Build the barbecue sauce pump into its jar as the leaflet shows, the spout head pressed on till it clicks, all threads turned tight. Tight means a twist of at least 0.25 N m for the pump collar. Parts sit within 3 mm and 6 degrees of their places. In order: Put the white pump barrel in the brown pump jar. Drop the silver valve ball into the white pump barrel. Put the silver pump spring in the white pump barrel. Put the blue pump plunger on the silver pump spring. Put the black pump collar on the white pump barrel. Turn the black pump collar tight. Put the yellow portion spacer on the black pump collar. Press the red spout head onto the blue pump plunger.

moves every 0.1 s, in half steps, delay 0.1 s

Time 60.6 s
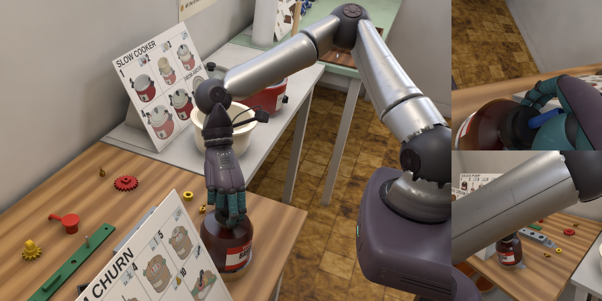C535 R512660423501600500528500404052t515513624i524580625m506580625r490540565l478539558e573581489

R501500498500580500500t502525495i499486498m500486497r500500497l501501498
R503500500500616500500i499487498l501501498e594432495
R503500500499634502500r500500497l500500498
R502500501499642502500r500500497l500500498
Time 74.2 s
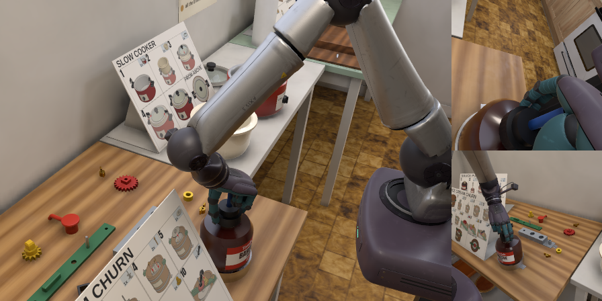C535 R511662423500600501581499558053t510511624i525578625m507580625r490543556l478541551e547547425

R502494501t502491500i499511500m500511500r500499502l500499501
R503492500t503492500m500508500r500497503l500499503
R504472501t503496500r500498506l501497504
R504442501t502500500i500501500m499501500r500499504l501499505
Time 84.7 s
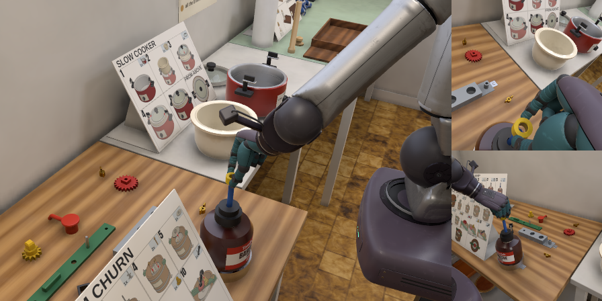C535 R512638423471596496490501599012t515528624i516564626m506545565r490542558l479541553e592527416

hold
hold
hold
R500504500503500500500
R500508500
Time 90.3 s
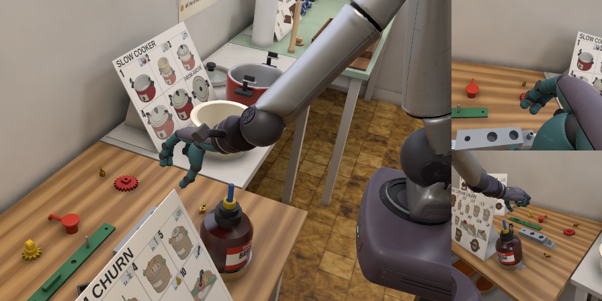C535 R479643430463593495436479574051t515515624i524581625m506580625r490540565l479539559e571533424

R418520519510452500500
R416518519511452498500
R416518519511452498500
R416518519511452496500
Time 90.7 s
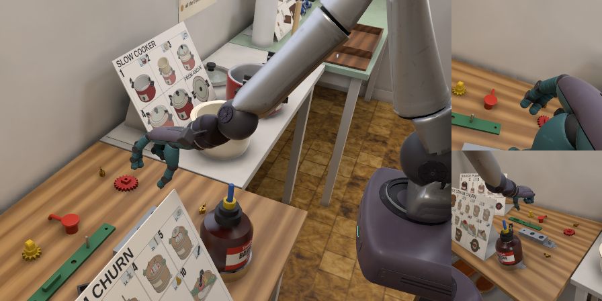C535 R467646432466594491420476556053t515513624i524581626m506580625r490540566l479539560e564537430

R416518519512452494500
R417518518510452493500
R417518518512452491500
R418518519511454488500
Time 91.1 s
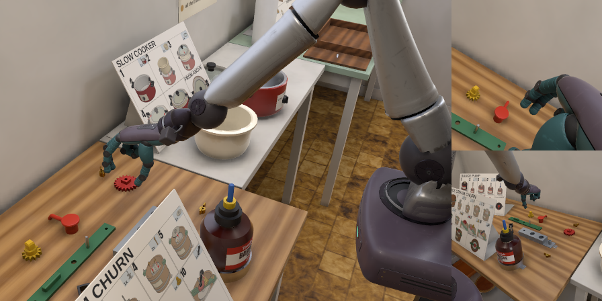C535 R454650435472595489408477531053t515513624i524581626m506580625r490540566l479539560e556544439

R418518519512454487500
R418520519511454486500
R420520517511456486500
R424524515512456484500
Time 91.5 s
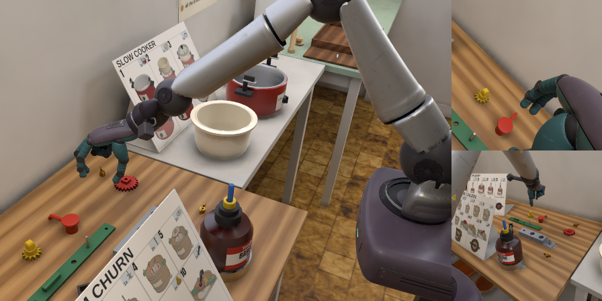C535 R440653438483598489402483504053t515513624i524581626m506580625r490540566l479539560e547554446

R428530513514456485500
R433538513512454487500
R442550511511454488500
R450562510510454490500
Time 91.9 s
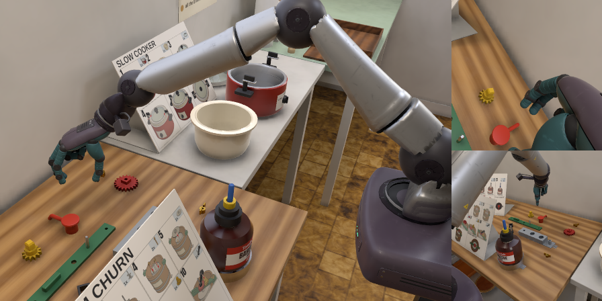C535 R428658440494600493403493478053t515513624i524581626m506580625r490540566l479539560e536568448

R462578507510454493500
R474590505510454497500
R485594504507458500500
R493586502504464501500
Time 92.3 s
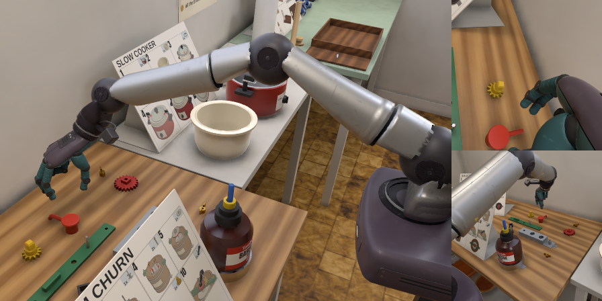C535 R421670442501600498412500453053t515513624i524581626m506580625r490540566l479539560e526589449

R500560503503476502500
hold
R504510501
hold
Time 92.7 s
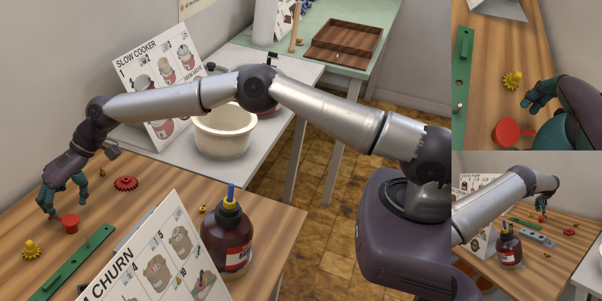C535 R420682442500600500421500439053t515513624i524581626m506580625r490540566l479539560e523602449

R503500500
hold
hold
hold
R504496498
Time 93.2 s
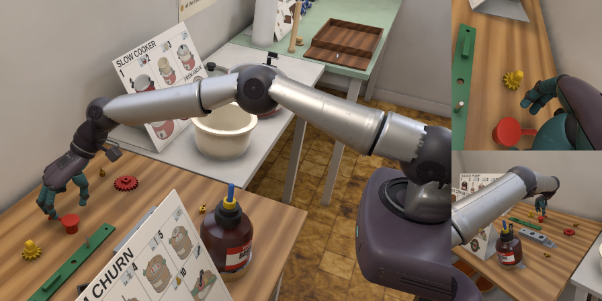C535 R420682442500600500421500439053t515513624i524581626m506580625r490540566l479539560e523603449

hold
hold
R503498500
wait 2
R503516500
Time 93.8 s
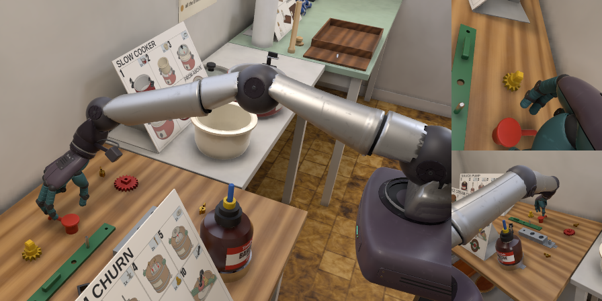C535 R420682442500600500421500439053t515513624i524581626m506580625r490540566l479539560e523602449

R503532500
R503548500
R503550500
R503552500
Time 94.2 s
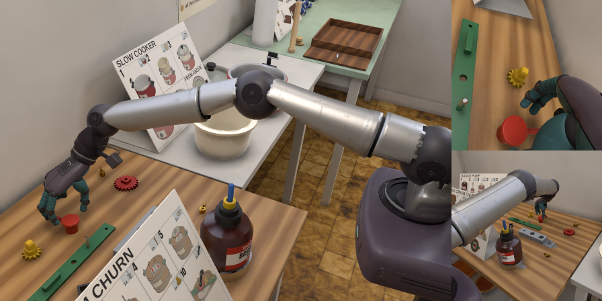C535 R420687442500600500421500439053t515513624i524581626m506580625r490540566l479539560e522605448

R503546500
R503532500
R503516502
hold
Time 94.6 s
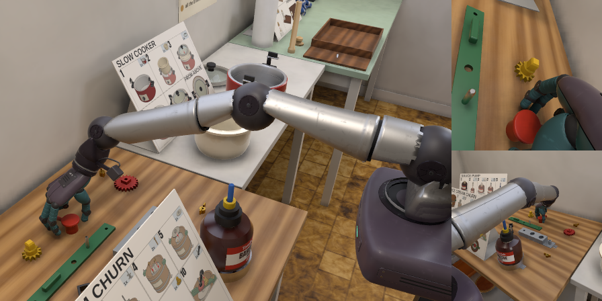C535 R420694441500600500421500439053t515513624i524581626m506580625r490540566l479539560e522611447

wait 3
R503498500
Rt500505500i500495500m500495500
hold
Rt500505500i500495500m500495500
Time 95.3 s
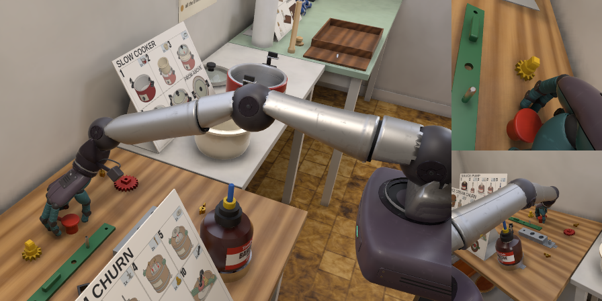C535 R420695442500600500421500439051t515514624i524580626m506579625r490540566l479539560e522612447

Rt500504500i500494500m500495500
Rt500504500i500494500m500495500
Rt500504500i500494500m500495500
Rt500504500i500494500m500495500
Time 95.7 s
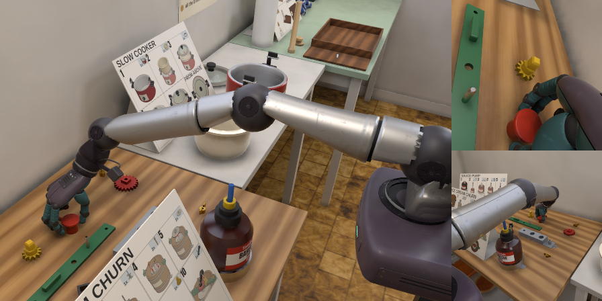C535 R420695442500600500421500439037t515520624i524572626m506572625r490540566l479539560e522612447

Rt500504500i500494500m500495500
Rt500505500i500494500m500495500
Rt500505500i500494500m500495500
Rt500500499i500499500m500495500
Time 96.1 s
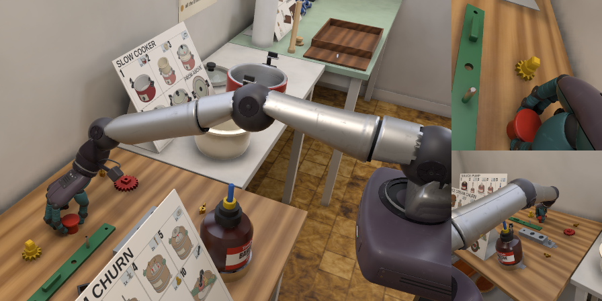C535 R420695442500600500421500439027t515524625i524566626m506566625r490540566l479539560e522612447

Rt500506499i499496499m500498499
Rt501516496i498491497m500495497r500500498l500500498
Rt502526493i498487496m500491496r500500497
R504494501t503526491i498486495m500489495l501500497
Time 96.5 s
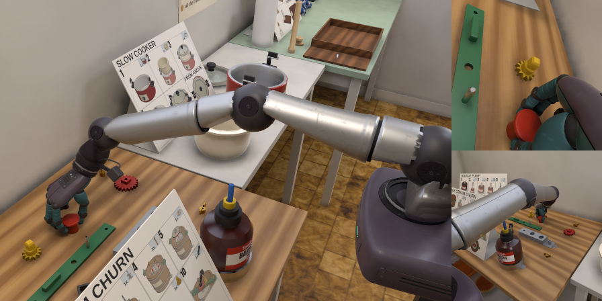C535 R420695442500600500421500439024t515525624i524564626m506564625r490540566l479539559e522612447

R507472500500506500500t503526492i498485495m500488495r500500497
R512448501499516502500r500500497l501501498
R525436504496528505500m499488495l500500498
R540442507495538506500t504525492r500500497l500500498
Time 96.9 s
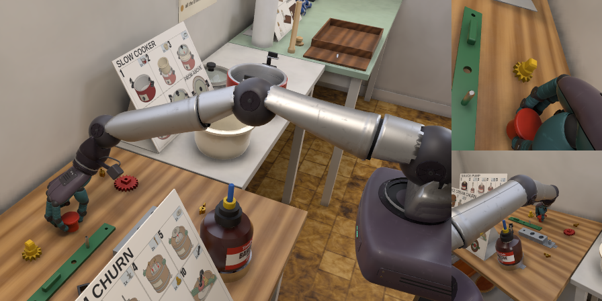C535 R420692442500600500419500441022t514527624i524564626m507564625r491540562l479540556e522607449

R550452510494546508500
R557458510494548511500r499500497l500501498
R560462510494550511500
R562464511494550511500
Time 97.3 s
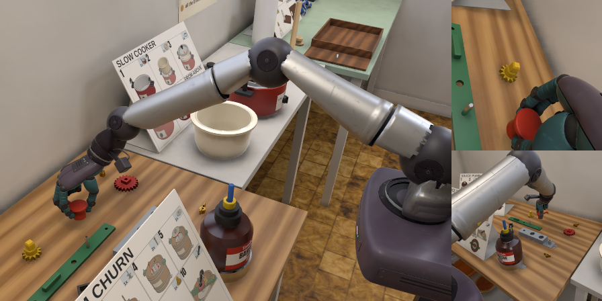C535 R427683443495600498408495462022t515527624i524564626m506563625r490540559l479540554e529587454

R562466511494550511500r500501499l500501498
R560466510493548512500
R560466510493548512500
R560468510493550510500r500501499
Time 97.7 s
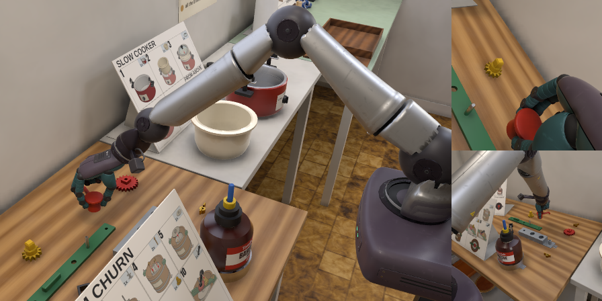C535 R436678444488599497401488489022t515527624i524564626m506563625r490541557l478541551e536572453

R560468507493550510500
R559468504493550510500e523438450
R559466504496550509500r500502499e522442444
R559466504496550509500e521446438
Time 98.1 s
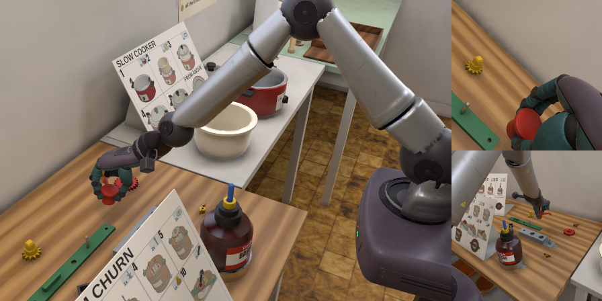C535 R445672445481598497403482518022t515527624i524564626m506563625r490542556l478541551e541561448

R559466501495550506500e519450432
R558466499495550506500e518452429
R557466497494550505500e519456427
R558466496494550505500e520460430
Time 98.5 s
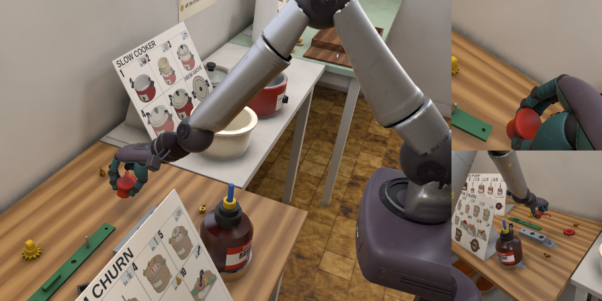C535 R454667446475597500413478545022t515527624i524564626m506563625r490543556l478541551e545553438

R556466495495550504500e523464435
R558466493495550504500
R556466492493552502500
R556466489493552502500
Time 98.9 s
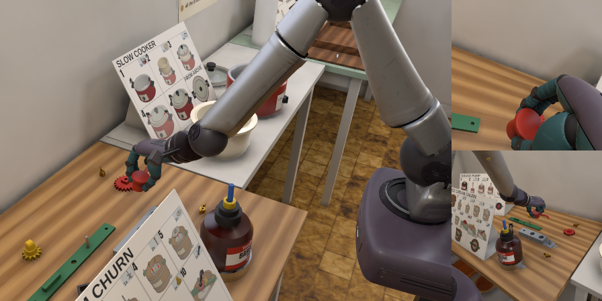C535 R464661445473596505433477570022t515527624i524564626m506563625r490543556l478541551e550545426

R555466486493550500500
R554466485493550500500
R555466483493550500500
R553466482492550497500
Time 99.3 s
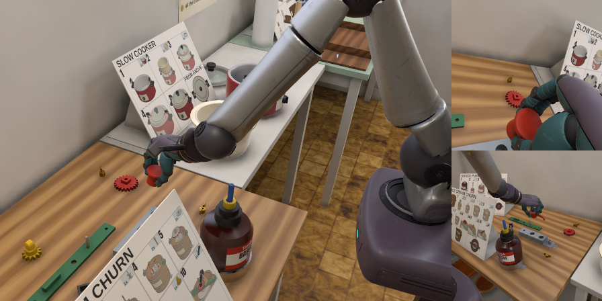C535 R472656443473596508453479586022t515527624i524564626m506563625r490543556l478541551e554542422

R553466479492550497500
R551466478491550496500
R550466477491550496500
R550466477491550496500
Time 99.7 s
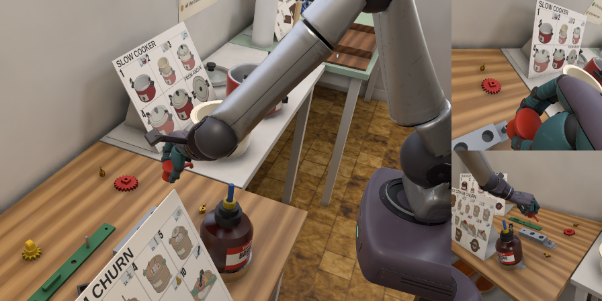C535 R480650441477597512479483596022t515527624i524564626m506563625r490543556l478541551e558539419

R548466476489550494500
R546466475489550494500
R545466473489548494500
R546466472489548494500
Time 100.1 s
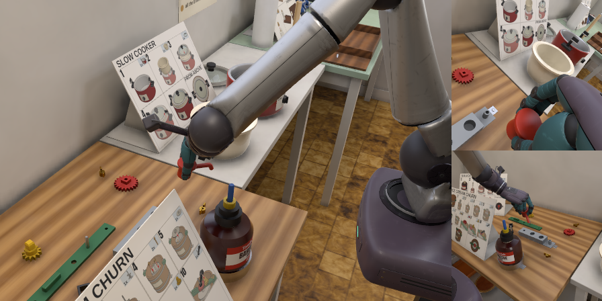C535 R489645437483598513507489599022t515527624i524564626m506563625r490543556l478541551e560537418

R544466471488548493500
R544466471488550493500
R543466472486550492500
R544466471486550492500t505525492i497484495
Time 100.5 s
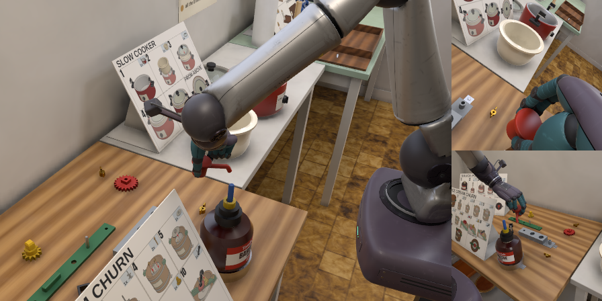C535 R497640433489599511534494594022t515527624i524564626m506563625r490543556l478541551e562536418

R544468471488548493500
R546470469488548493500
R547472470488548493500
R546480472488548493500
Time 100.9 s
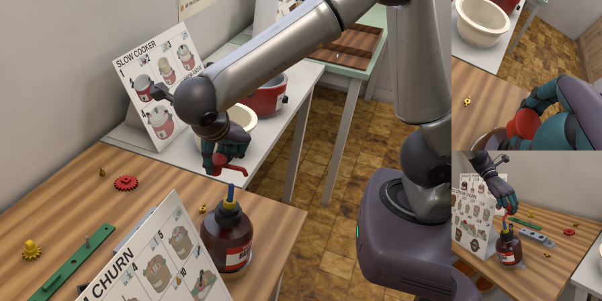C535 R504635428495600506559498581022t516527624i524564626m506563625r490543556l478541551e564535418

R540502477489540494500
R529524484491530496500
R519528492t502525492i497484494m500490496
hold
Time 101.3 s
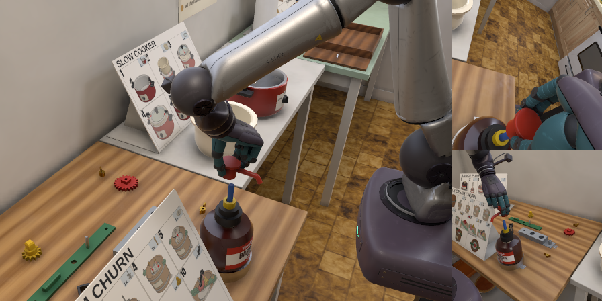C535 R511634423499600501576500565022t516527624i524564626m506563625r490543556l478541551e564535418

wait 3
R502498501500500500500
hold
R503500500501500498500t504536485i497479492m499484493
R502506501502500494500t504539482i497477490m499482491
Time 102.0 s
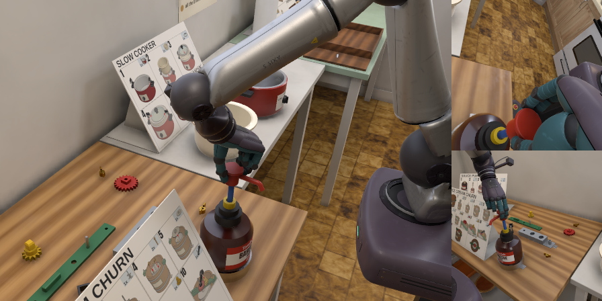C535 R512637423500600500578500563022t516527624i523564626m506563625r490543556l478541551e563536419

R502510501t504540482i497476490
R502512501500500493500
R502512501t505539482
R504512501
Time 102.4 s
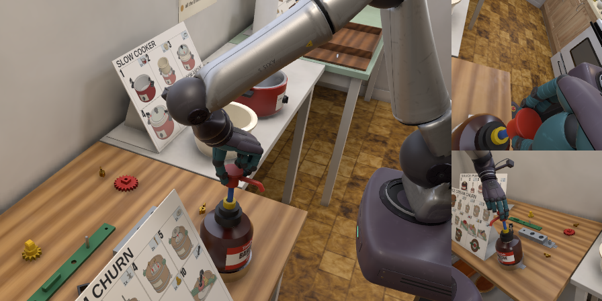C535 R512638423503600500578497563021t515528624i524564626m505563625r490543556l478541551e561537419

R503512502
R503512502
R502512501
R502512501
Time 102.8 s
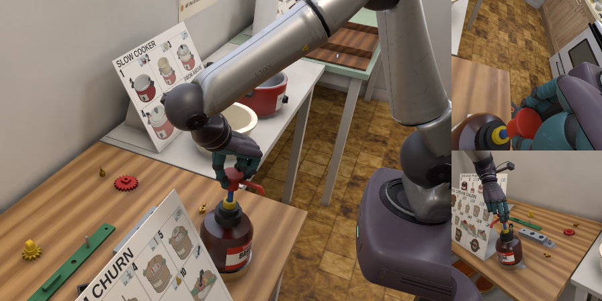C535 R512640423504600500578496563021t515528624i524564626m505563625r490543556l478541551e559538419

R503512500
R504512501
R503512502
R502516501500500500500
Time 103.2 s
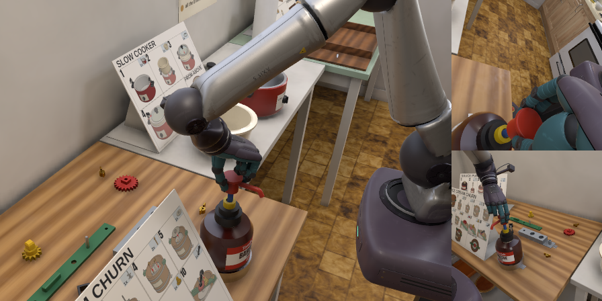C535 R512642423504600501578496563021t515528624i524564626m505563625r490543556l478541551e558539419

R502520501
R503522500
R503522500
R503522500i496477491
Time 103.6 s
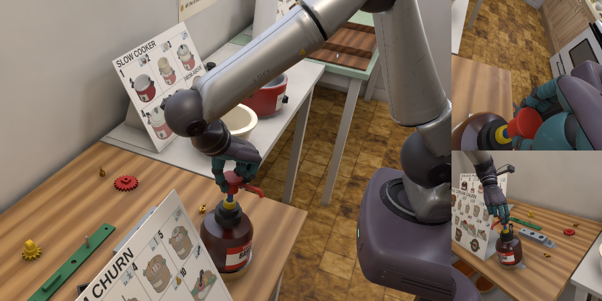C535 R512643423504600501578496563021t515528624i524564626m505563624r490543556l478541551e557539419

hold
R502500501
hold
R502500501
hold
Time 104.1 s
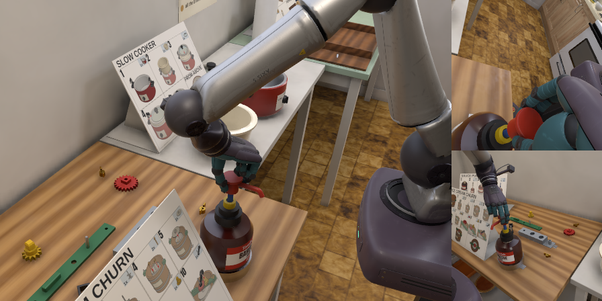C535 R512642423504600501578496563021t515528624i524564626m505563624r490543556l478541551e558539419

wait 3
Rt504530488i497482494m500486494
R503500500t501511497i499494498m500495498
Rt500499500i500501500m500501500
R503498500t500497500i500503500m500503500
Rt500496500i500505500m500505500
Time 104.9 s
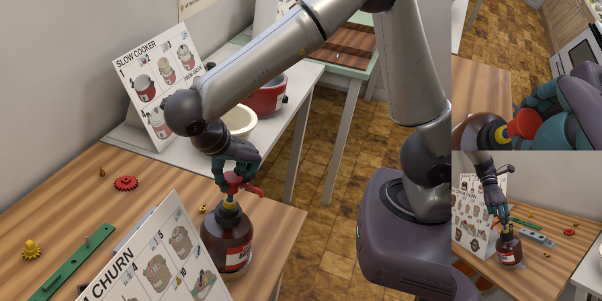C535 R512642423505600501578496563023t515526624i524565626m505564625r490543556l478541551e558539419

R503496502t500485500i500517499m500517500r500498504l500500503
R503496502t500481500i500520499m501521500l500499503
R503494502t501486500i500514499m501515500r500498507l501498506
R503484502i500505500r500499504l500499503
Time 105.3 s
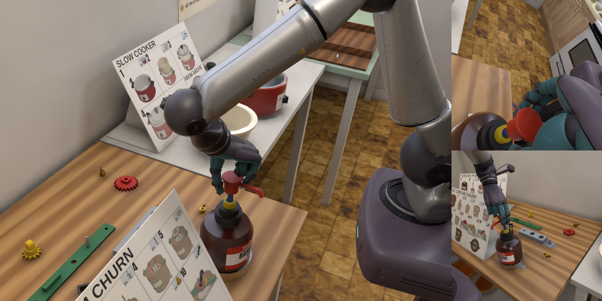C535 R512642423505600501578496563053t514513624i524581625m505580625r490542559l478541553e558539419

R503470500t500499500r500500504l500500503
R504440501r500500502l500500502
R510414500r500500502
R527396500r500500502
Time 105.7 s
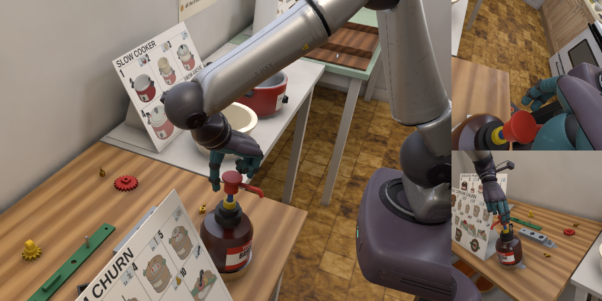C535 R512638423504600501578496563065t515507624i524586625m506586625r490541564l478540557e560537419

R547392497l501500501
R555406496
R554424495r500499501
R537452498
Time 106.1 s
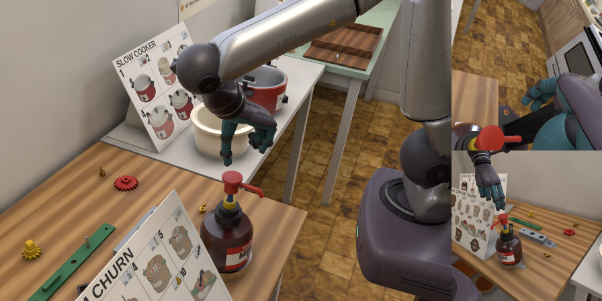C535 R517621422504600501578497563064t515507624i524586625m506586625r490541566l479540559e573532418

hold
hold
hold
hold
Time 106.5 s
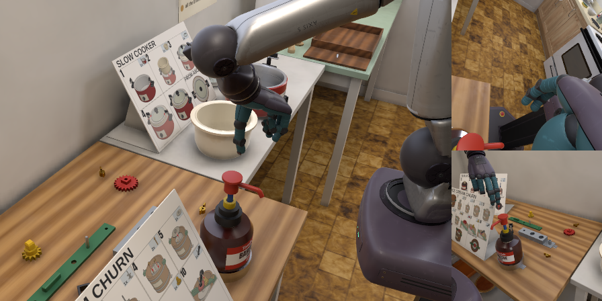C535 R522615422504600501578496563064t515507624i524586625m506586625r490540567l479540559e579530417

hold
hold
R505500504
hold
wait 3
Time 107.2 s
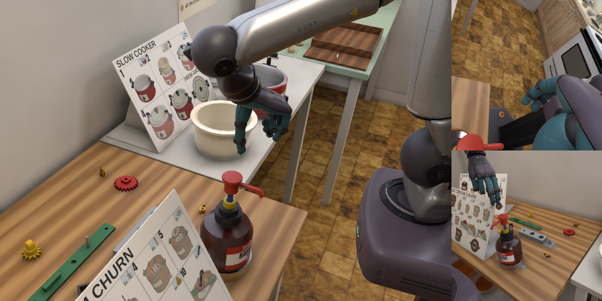C535 R522615422504600501578496563064t515507624i524586625m506586625r490540567l479540559e579530417

hold
hold
hold
hold
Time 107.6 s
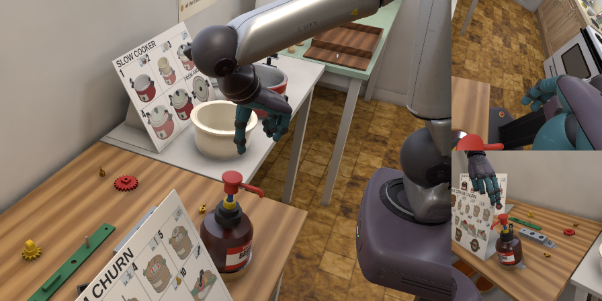C535 R522615422504600501578496563064t515507624i524586625m506586625r490540567l479540559e579530417

hold
hold
